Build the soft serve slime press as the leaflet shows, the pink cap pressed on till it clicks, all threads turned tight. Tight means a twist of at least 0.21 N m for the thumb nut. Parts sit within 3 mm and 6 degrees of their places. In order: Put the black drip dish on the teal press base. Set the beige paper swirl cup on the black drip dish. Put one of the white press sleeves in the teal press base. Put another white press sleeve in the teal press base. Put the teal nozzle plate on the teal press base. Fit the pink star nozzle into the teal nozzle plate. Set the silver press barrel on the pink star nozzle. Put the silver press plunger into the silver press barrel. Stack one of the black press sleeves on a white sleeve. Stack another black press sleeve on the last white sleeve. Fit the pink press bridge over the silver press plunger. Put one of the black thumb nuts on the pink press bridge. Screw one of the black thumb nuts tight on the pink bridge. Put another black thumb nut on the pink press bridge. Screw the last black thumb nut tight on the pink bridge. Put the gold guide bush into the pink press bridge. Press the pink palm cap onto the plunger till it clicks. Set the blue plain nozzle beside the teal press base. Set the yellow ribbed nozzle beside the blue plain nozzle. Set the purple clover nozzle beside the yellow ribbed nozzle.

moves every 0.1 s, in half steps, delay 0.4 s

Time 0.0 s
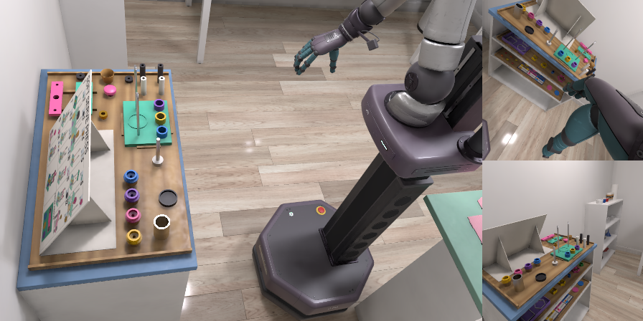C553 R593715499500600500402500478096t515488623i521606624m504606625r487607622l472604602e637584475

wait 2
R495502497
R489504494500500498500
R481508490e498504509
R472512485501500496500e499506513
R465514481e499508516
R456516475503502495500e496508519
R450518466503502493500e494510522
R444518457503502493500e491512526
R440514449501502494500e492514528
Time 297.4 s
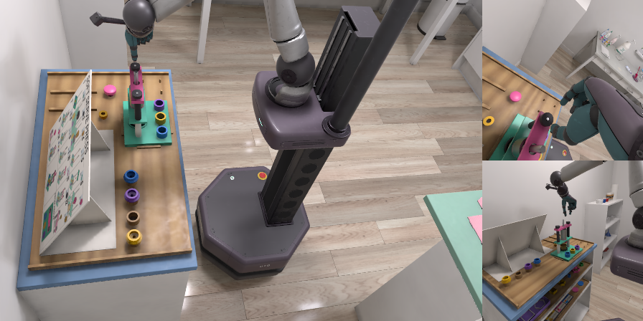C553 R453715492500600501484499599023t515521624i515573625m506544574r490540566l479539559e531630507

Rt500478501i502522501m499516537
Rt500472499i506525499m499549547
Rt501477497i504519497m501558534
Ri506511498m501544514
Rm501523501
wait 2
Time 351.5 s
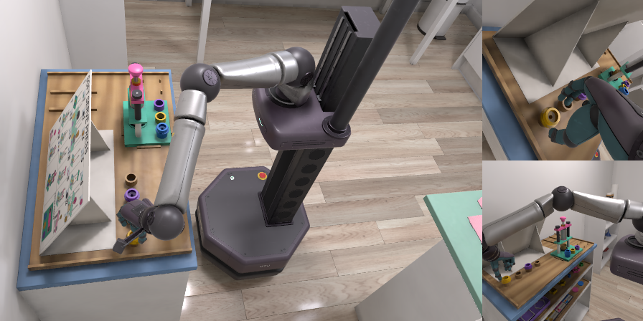C553 R470764372500600500434500575051t515513624i524580625m506580625r490540566l479539560e503685436

hold
hold
hold
hold
hold
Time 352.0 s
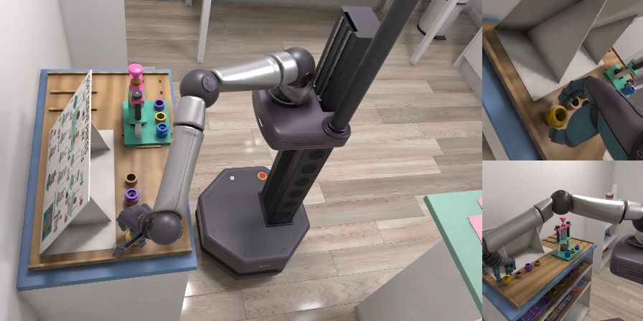C553 R470771372500600500434500575051t515513624i524580625m506580625r490540566l479539560e503689435

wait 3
Rt500505500i500495500m500495500
hold
Rt500505500i500495500m500495500
Rt500504500i500495500m500495500
Rt500504500i500495500m500495500
Rt500504500i500495500m500495500
Rt500505500i500495500m500495500
Rt500505500i500495500m500495500
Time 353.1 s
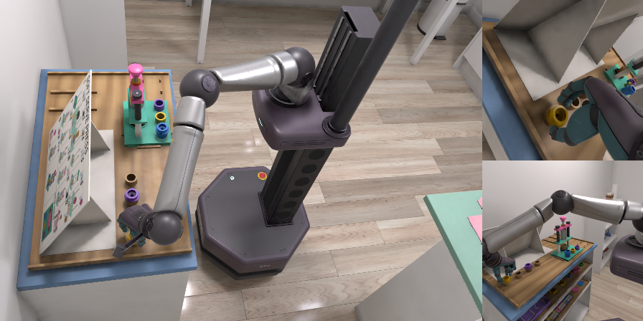C553 R470771372500600500434500575042t515518625i524575625m506575625r490540566l479539560e503689435

Rt500505500i500495500m500495500
Rt500500499i500495500m500500499
Rt500506499i500498500m500497499r500500499
Rt501513497i499496498m500494497r500500497l500500498
Rt502518496i499494498m500492497l501500497
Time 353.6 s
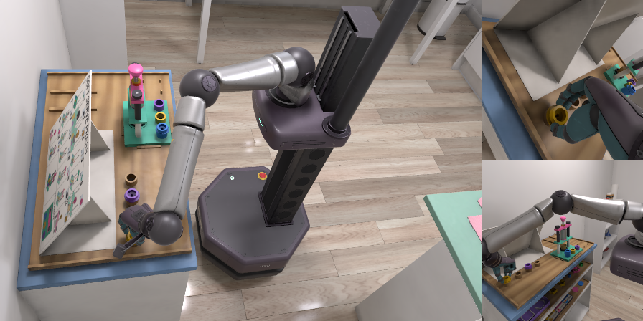C553 R470771372500600500434500575030t515523625i524568625m506568626r490540566l479539560e503689435

Rt501513497i499495498m500494498r500500497
R501488504t501513497i499494499m500493498r500500497l501501497
R501472504r500500497
R506448507r500500497l500500498e498474511
R517426512t501514497r500500497l500500498e496460519
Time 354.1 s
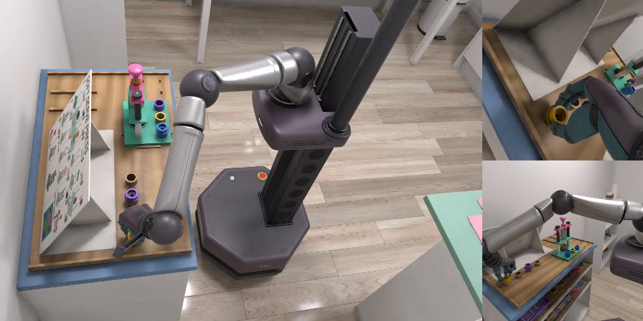C553 R470771372500600500434500575027t515524624i524566625m506567625r490540564l479539558e503689435

R529420536
R541430570500502500500r500501497l500501498
R545448600
R541460618500502500500t501515496i499492497m500492497l500501498e477434600
R534470626t501517496m500491497r500501498e480442606
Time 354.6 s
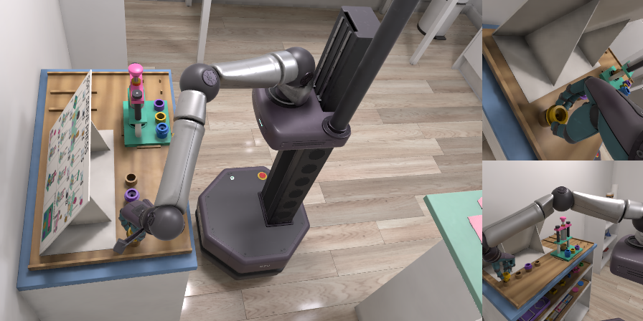C553 R471764372500600500434500575027t515525624i524566626m506567625r490540560l479539555e503684437

R527478631t501518496l500501499e485448609
R521482633t501518495i499492498r499501499l500501499e493448609
R520484633r499502499e501450609
R516486634502502500500e510452609
R514488635e516454609
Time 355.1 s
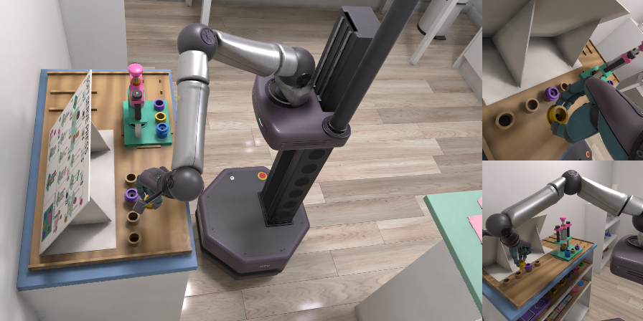C553 R479752393500600500434500575027t515525624i524566625m506567625r490541557l479541552e498669456

R509492633e524456609
R507494634500502498500e530460610
R505496634e538462608
R503498633e546464608
R499500632502502500500e552468605
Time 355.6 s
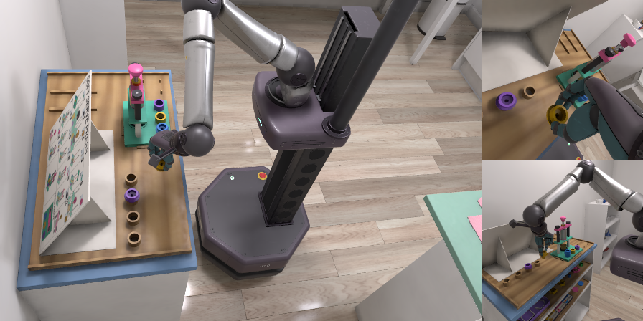C553 R483749422499600500435500576027t515525624i524566625m506567625r490543556l478542551e499657481

R495502633e559474601
R490506632e563478598
R484512629e563484592
R472522616e547498575
R460536590500502500500e519516555
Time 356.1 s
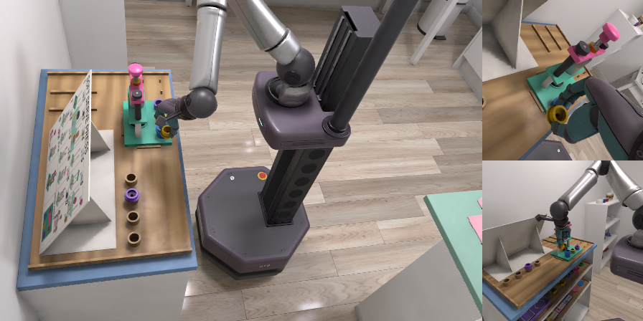C553 R483748451500600499436500577027t515525624i524566625m506567625r490543556l478542551e508648506

R461546559e491530533
R474550529e474534512
R492540510e474528502
R500522500
hold
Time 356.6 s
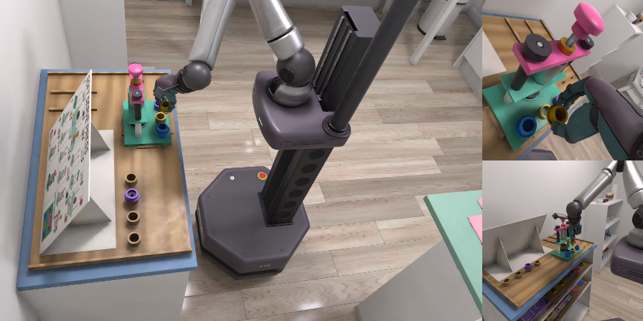C553 R478752478500600500436500577027t515525624i524566625m506567625r490543556l478542551e519646525

R502500500
hold
hold
R502502500
R502506500502500500500
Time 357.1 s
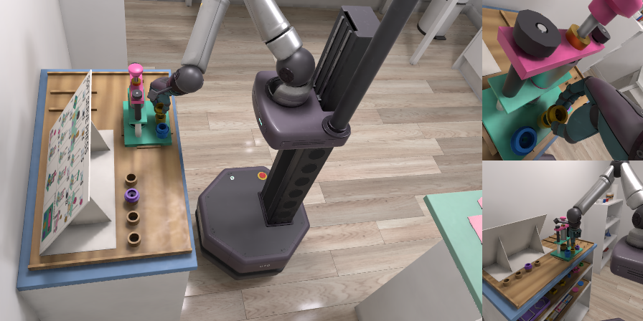C553 R475760481500600500437500577027t515525624i524566625m506567625r490543556l478542551e515652526

R504508499
R502510500502500500500
R502508500
R502508500
R502506500
R502508500
R502510501
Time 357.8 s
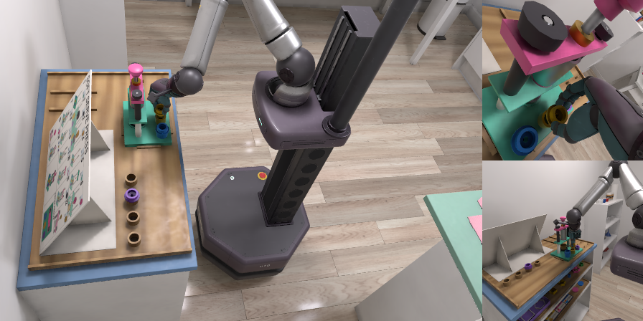C553 R475761481500600501437500577027t515525624i524566625m506567625r490543556l478542551e514652526

R502512501
R502514501
R502514500
R502512500
R502512500
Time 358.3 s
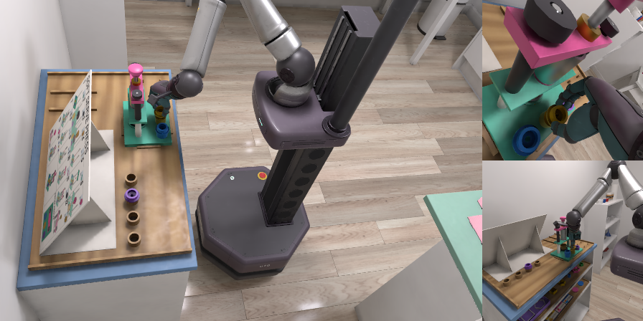C553 R475763481501600501437500577027t515525624i524566625m506567625r490543556l478542551e512654525

R502512501
hold
hold
R502498501
hold
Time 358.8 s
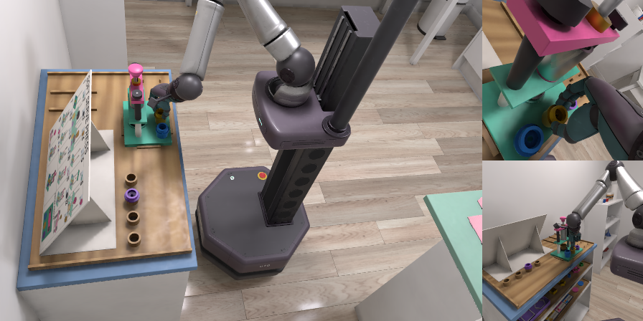C553 R475766481501600501437500577027t515525624i524566625m506567625r490543556l478542551e510656525

hold
hold
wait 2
Rt501510498i499495499m500494498
Rt500502500i500499500m500499500
Rt500498500i500502500m500502500
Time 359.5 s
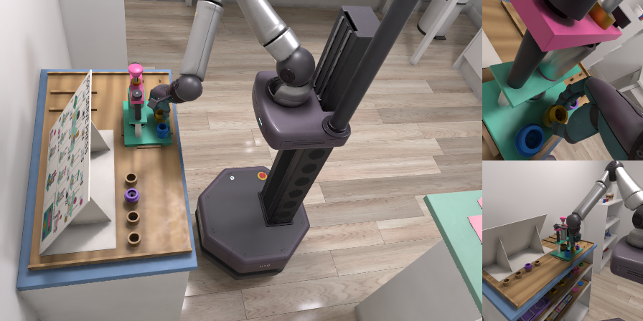C553 R475767481500600501437500577027t515525624i524566625m506567625r490543556l478542551e510656524

Rt500497500i500504500m500504500
Rt500493500i500509500m500509500r500499501l500499501
Rt500489500i500512500m500511500r500499502
Rt500492500i500509500m500508500r500498506l501498505
Rt500496500r500499504l501499504
Rr500499507l501498504
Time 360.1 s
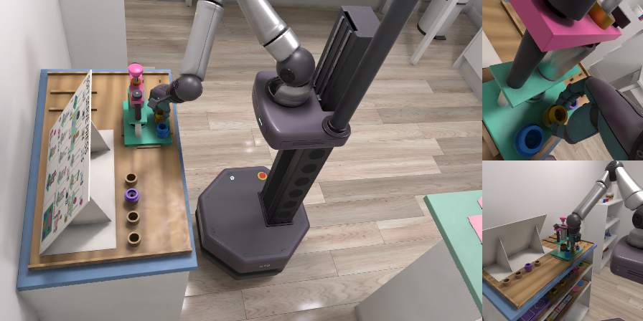C553 R475767481501600501437500577031t516523625i524568625m506569625r490543556l478542551e510656525

Rr500499505l501498503
Rl501499503
Rr500500502
R502490500r500500501
R502468500l500501501
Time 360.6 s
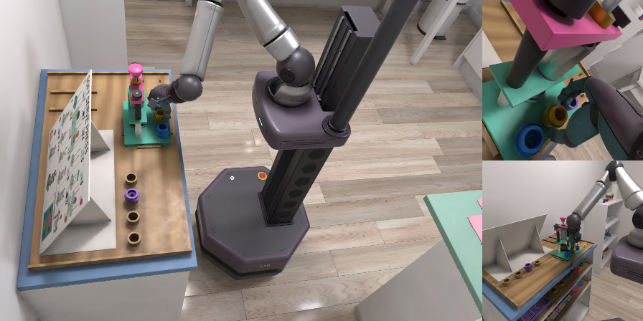C553 R475767481501600501437500577051t515513625i524580625m507580626r490541561l479539556e510656525

R508442498
R521422493e552444502
R534418471500498500500e547446491
R538436435500496500500e514464466
R530458400500494500500e475486440
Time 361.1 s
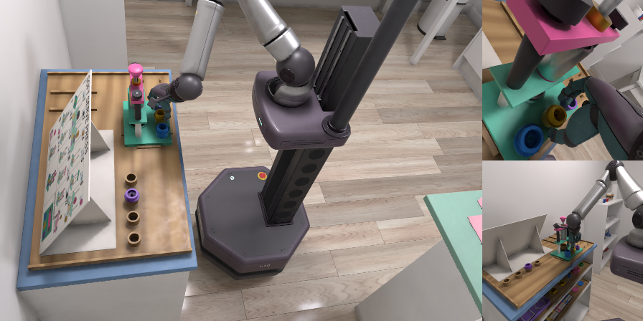C553 R475765481501600501437500577051t515513625i524580625m507580626r490540566l479538559e511655524

R516478379500494500500e448508422
R506490371e437522410
R498498371500496500500e436532404
R490502371498494500500e439536401
R483506370498494500500e446540402
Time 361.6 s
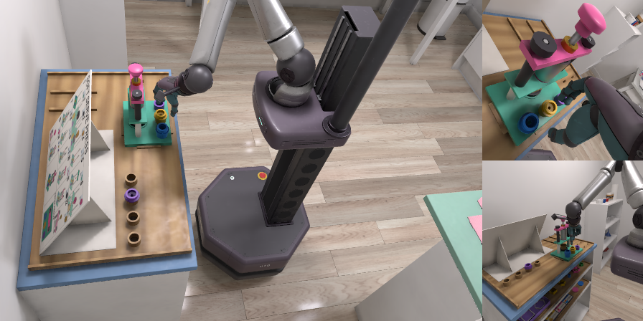C553 R481750472500600501435499576051t515513625i524580625m507580626r490540566l479539559e517645520

R480510373498494500500e451544399
R474514375e459548399
R469518378498494500500e466552399
R461524382e472554402
R455530387498494500500e476558407
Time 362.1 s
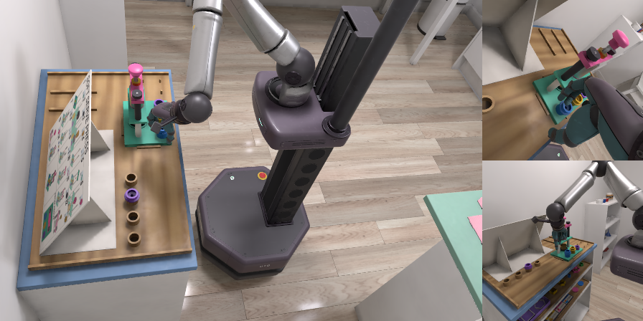C553 R479750442500600501432499573051t515513625i524580625m507580626r490540566l479539559e503652498

R448538401499494502500e480564414
R447544424
R459546456
R473538482498498500500
R489522496
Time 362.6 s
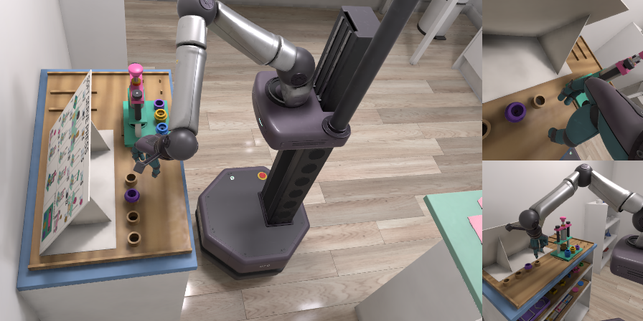C553 R472755415501600500430500571051t515513625i524580625m507580626r490540566l479539559e496663476

R496508501
hold
hold
hold
R503514503
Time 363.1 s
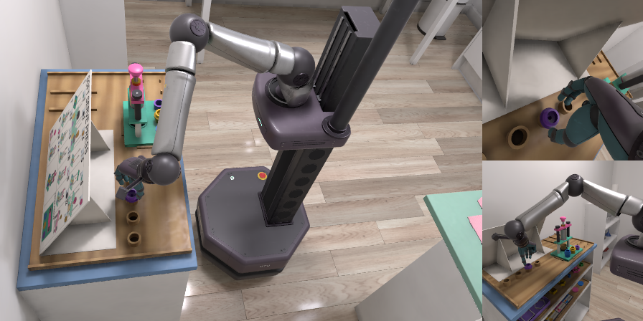C553 R463764404500600500428500569051t515513625i524580625m507580626r490540566l479539559e493673466

R503528503
R503538503
R500534502
R500522502e495520495
hold
hold
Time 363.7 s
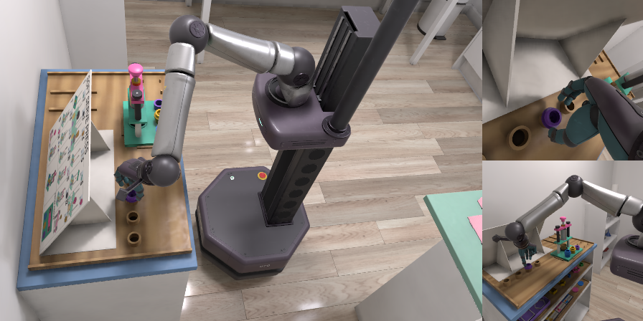C553 R463766404500600500428500569051t515513625i524580625m507580626r490540566l479539559e493674465

hold
Rt500505500i500495500m500495500
hold
R503500503t499505500i500495500m500495500
Rt499505500i500495500m500494500
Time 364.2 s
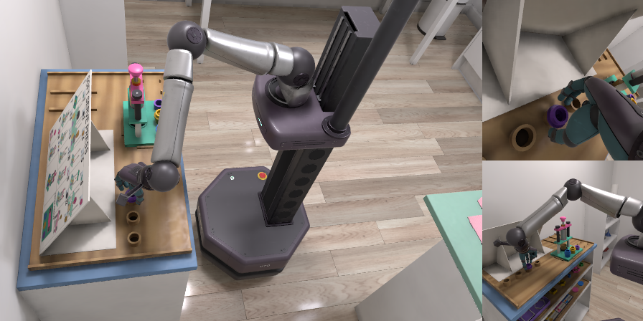C553 R463771404500600500428500569051t515513625i524580625m507580626r490540566l479539559e492677465

R501498504i500495500m500494500
Rt500504500i500495500m500494500
Rt500505500i500495500m500494500
Rt500505500i500495500m500494500
Rt500501500i500495500m500499500
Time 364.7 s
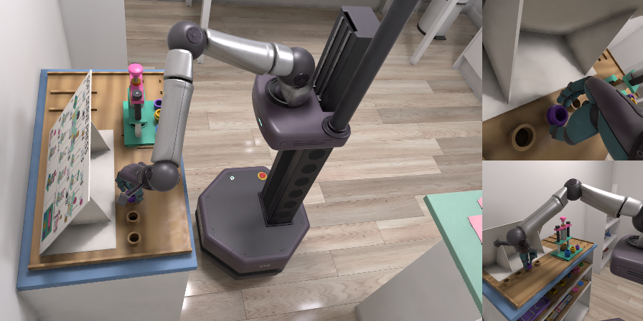C553 R463771404500600500428500569038t515520625i524573625m506572626r490540566l479539559e492677465

Ri500495500m500500499
Rt500505499i499498500m500497499
Rt501513497i499497499m500493498r500500498l500500499
Rt501516496i499495498m500492497r500500497l501500497
Rm499492498
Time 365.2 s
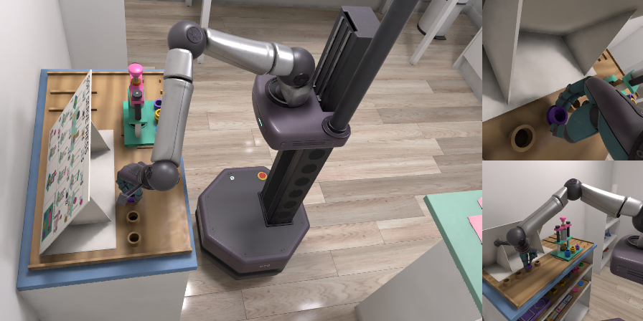C553 R463771404500600500428500569030t515522625i524566626m507567626r490540566l479539559e492677465

R502496501t501514497i499494498r500500497l501501497
R502482501r500500497l501500498
R503464503m500492497l500500498
R510440508r500500497l500500498
R520424516e512452526
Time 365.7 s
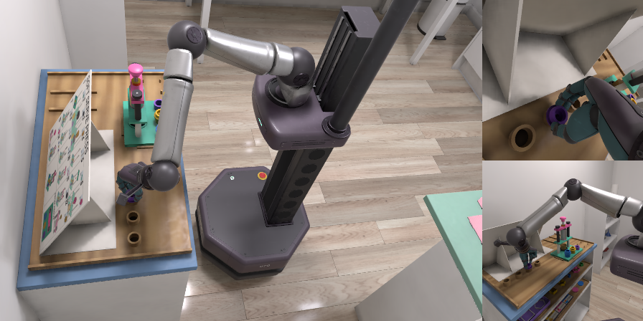C553 R463771404500600500428500569027t515524624i524566625m506567626r490540563l479539557e492677465

R537424543r500501497l500501498e514444548
R549436575e515440570
R551452601e519438588
R544464615t501516496i499493498m500492497r500501498l500501499e523440595
R537474621t501518496m500491497e528446600
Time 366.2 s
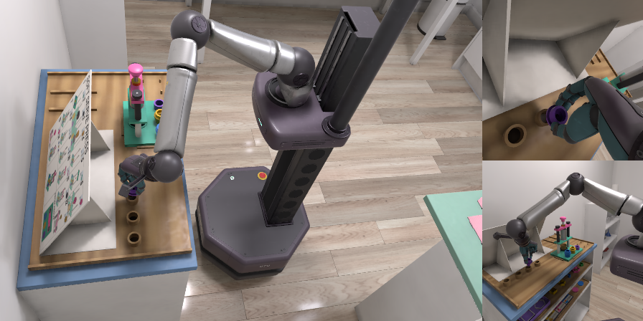C553 R465761406500600500428500569027t515524624i524566625m506566626r490540559l479540553e494671467

R532478624t501519495i499492498m500490496l500501499e534450601
R526482625r499501499e543454601
R522484626e549456601
R518488627r500501499e557460600
R516492628e564462598
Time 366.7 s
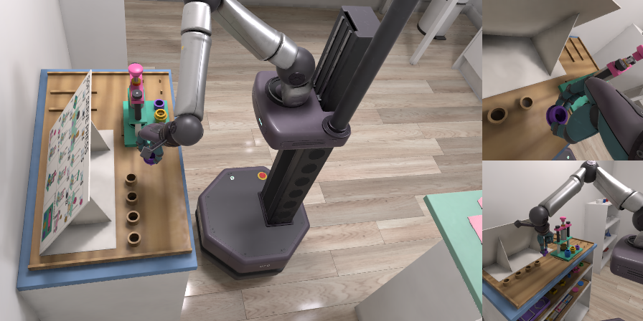C553 R475751428500600499428500569027t515524624i524566625m506566626r490542556l478541551e498657486

R512494629502500500500e570466594
R508496628e575470591
R504500627e580474586
R499504626e581480579
R491510626e577488574
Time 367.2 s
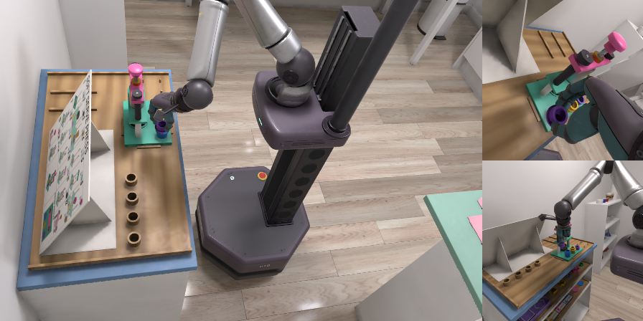C553 R479748456500600499428500569027t515524624i524565625m507566626r490543556l478542551e510647509

R481516620e563500567
R467532596
R461544567
R469550534
R485546514
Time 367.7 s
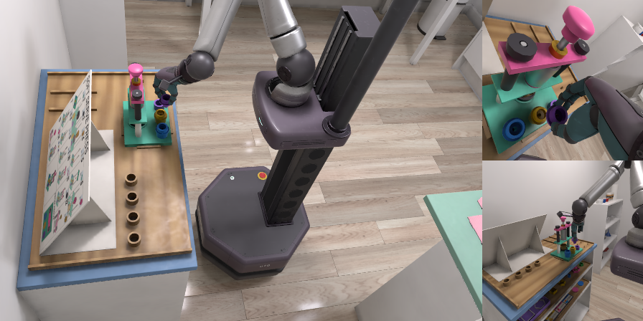C553 R478749485500600500428500569027t515524624i524565625m507566626r490543556l478542551e527642528

R497530503
hold
R502502500
hold
hold
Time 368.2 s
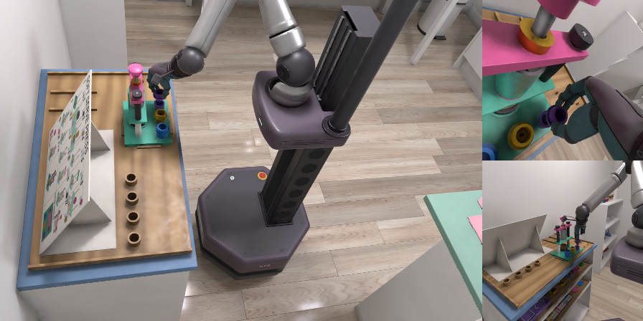C553 R472759496500600500428500569027t515524624i524565625m507566626r490543556l478542551e528648536

hold
hold
R501498498
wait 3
R502500500
R502504500502500500500
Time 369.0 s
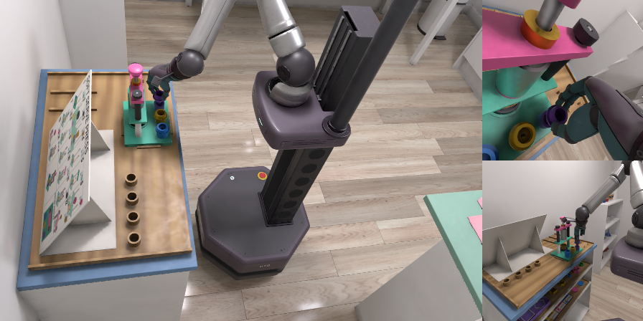C553 R472760496500600500428500569027t515524624i524565625m507566626r490543556l478542551e526649536

R502508500504500499500
R502510500
R502508501
R502508501
R502508501
R502510500
R502512500
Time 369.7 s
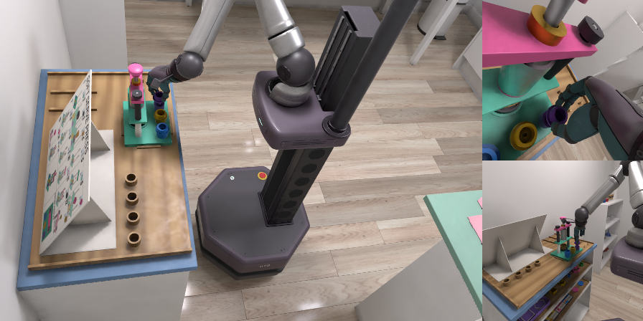C553 R472761496500600502428499569027t515524624i524565625m507566626r490543556l478542551e524650535

R502514500e489516507
R502514500
R502512500
R502512500
R502510500
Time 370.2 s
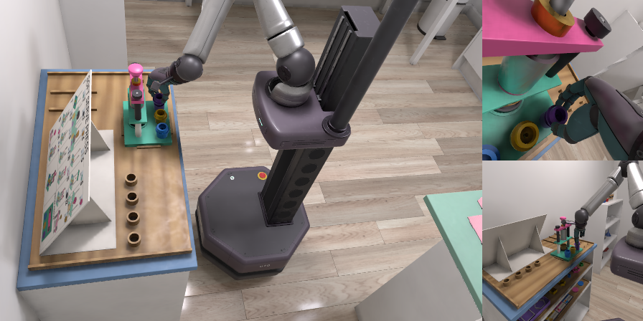C553 R472764496500600502428499569027t515524624i524565625m507566626r490543556l478542551e522652535

hold
hold
hold
R502502501
Rt501518496m499491497
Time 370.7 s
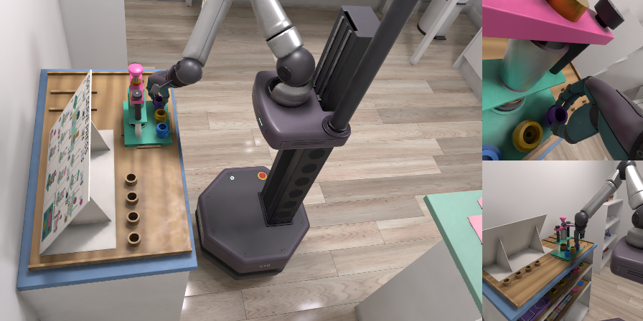C553 R472767496500600502428499569027t515524624i524565625m507566626r490543556l478542551e520655536

Rt500509498i499496499m500496498
R502500500t500499500i500501500m500501500
Rt500498500i500503500m500502500
Rt500496500i500504500m500504500
Rt500489500i500513500m500513500r500499502l500499502
Rt500485500i500517500m500521499r500499503l500499503
Rt500490500i500513500m500517499r500498507l501497504
Rm500506500r500500505l501499505
Rm500499500r500499503
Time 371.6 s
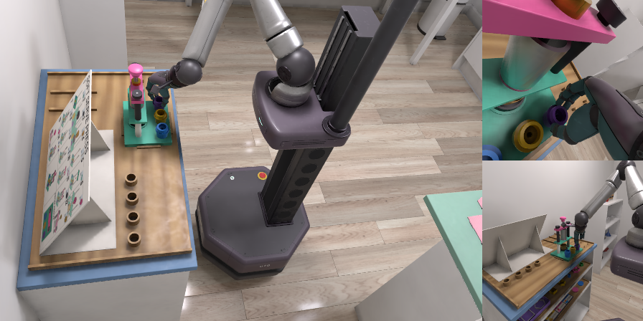C553 R472767496500600502428499569032t515521624i524568625m506568625r490543556l478542551e520655536

Rr500500502l500500503
Rm500498500r500500502
Rr500500502l500500502
R502484501r500500502
R502460501
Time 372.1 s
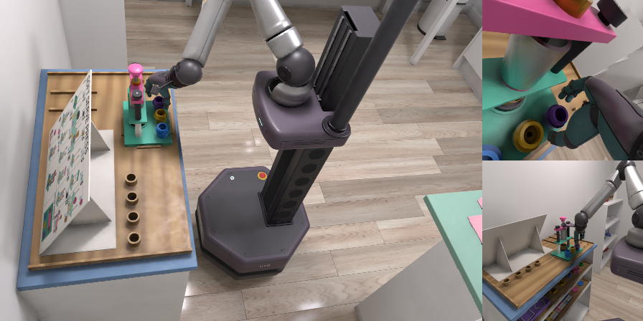C553 R472767496500600502428499569061t515509625i524584625m506586625r490541562l479539557e520655536

R504432501500496500500r500500502e550450496
R504410499500490500500e573434497
R507400502500478500500e598428499
R511398510500466500500e622426502
R518402516500458500500e639434504
R522406524498456500500e649446503
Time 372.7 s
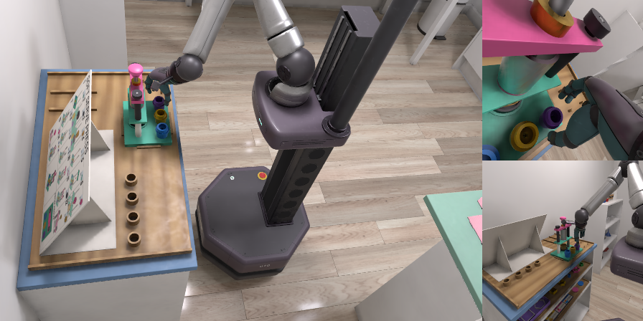C553 R472762496500600502427499569060t515509625i524584625m506584625r490541565l478539559e524650536

R530410530498454499500e655464510
R533414535498454499500e656490524
R538422540498456499500e646520543
R539434544498460500500e630554563
R539446544498462500500e608602598
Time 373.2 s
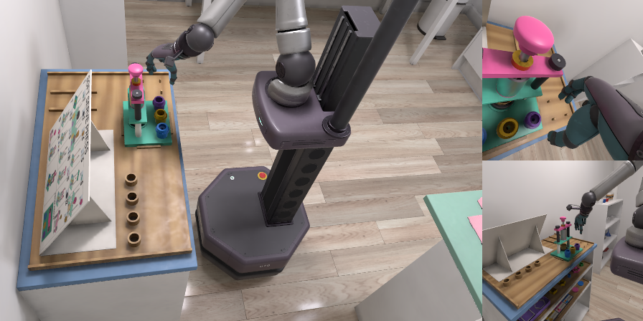C553 R474739498500600502413499549060t515509625i524584625m506584625r490541566l478539559e551635536

R535466541500468500500e575640618
R529486534500474500500e543650609
R517498521e519604570
Re505550532
hold
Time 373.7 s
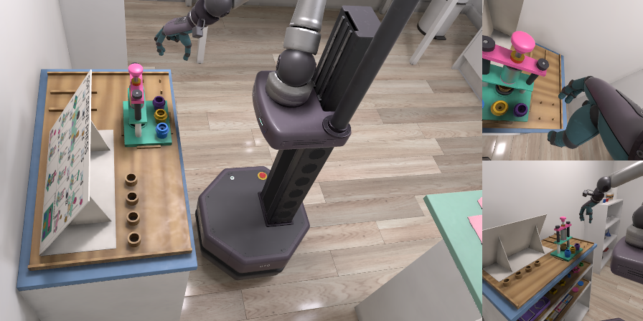C553 R482723507500600500402500518060t515509625i524584625m506584625r490541566l478539559e582641547

R500500498
hold
hold
hold
R500502498
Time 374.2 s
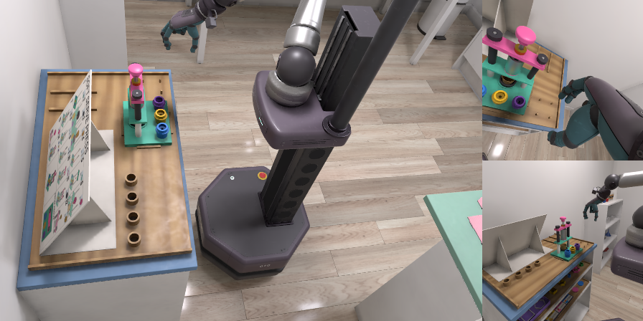C553 R486721511500600500400500507060t515509625i524584625m506584625r490541566l478539559e587662561

hold
hold
hold
hold
hold
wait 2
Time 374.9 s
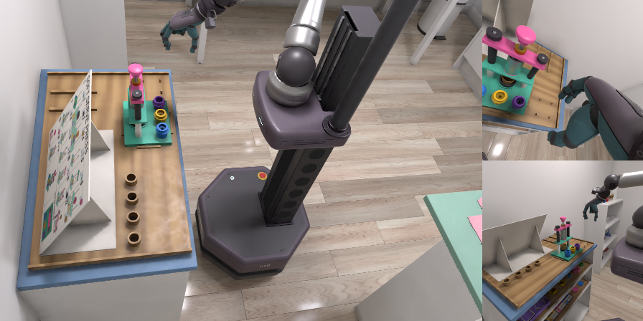C553 R486721511500600500400500507060t515509625i524584625m506584625r490541566l478539559e587662561

hold
hold
hold
hold
hold
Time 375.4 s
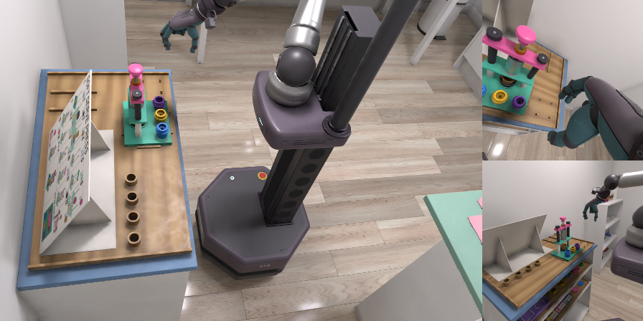C553 R486721511500600500400500507060t515509625i524584625m506584625r490541566l478539559e587662561

hold
hold
hold
hold
hold
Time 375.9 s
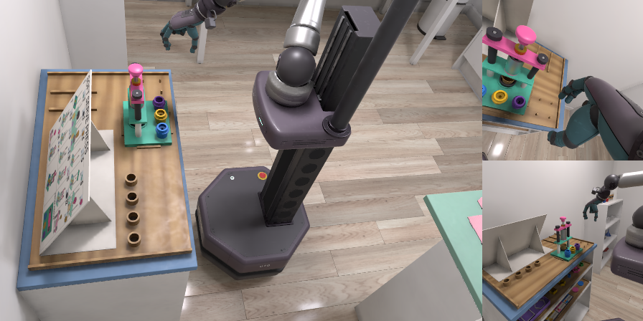C553 R486721511500600500400500507060t515509625i524584625m506584625r490541566l478539559e587662561

done
